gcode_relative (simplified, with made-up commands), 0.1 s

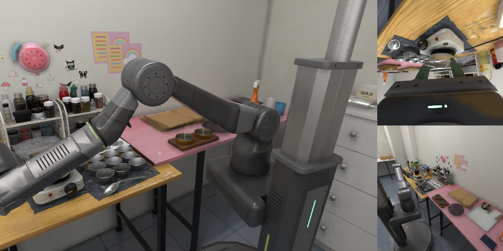R 177 675 879, 74 -23 -63, 30 95 1, 50. Base. Camera -545 560 1292, 84 -41 -36, -42 -90 5

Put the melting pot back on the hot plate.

G4 P0
